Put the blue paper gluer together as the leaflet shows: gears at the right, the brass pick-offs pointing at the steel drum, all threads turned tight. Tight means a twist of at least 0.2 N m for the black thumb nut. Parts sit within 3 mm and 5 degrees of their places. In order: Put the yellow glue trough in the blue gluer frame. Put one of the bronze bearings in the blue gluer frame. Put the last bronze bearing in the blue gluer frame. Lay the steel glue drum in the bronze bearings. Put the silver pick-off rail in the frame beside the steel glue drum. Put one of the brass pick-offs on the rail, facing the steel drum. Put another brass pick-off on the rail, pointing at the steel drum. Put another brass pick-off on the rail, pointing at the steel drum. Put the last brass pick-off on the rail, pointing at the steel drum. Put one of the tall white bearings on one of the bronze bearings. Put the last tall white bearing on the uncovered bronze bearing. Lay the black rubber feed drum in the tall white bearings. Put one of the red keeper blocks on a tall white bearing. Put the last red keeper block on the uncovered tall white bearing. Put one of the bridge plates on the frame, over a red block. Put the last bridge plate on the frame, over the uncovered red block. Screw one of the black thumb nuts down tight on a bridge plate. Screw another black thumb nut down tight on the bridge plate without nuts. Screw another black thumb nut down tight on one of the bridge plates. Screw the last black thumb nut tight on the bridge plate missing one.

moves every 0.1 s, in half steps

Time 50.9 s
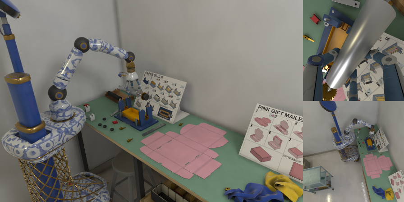C525 R460682680502600502574497567055t500458651i528515646m473516646e389588650

R533510393498498503500
R525530417496498502500
R515544444
R507542473
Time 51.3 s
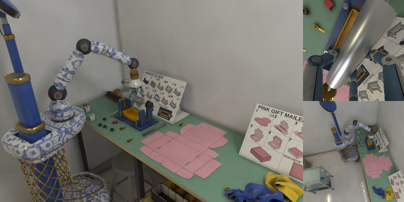C525 R465689662501600501573499569055t500458651i528515646m473516646e394590644

R503528490
R498512499499500502500
hold
hold
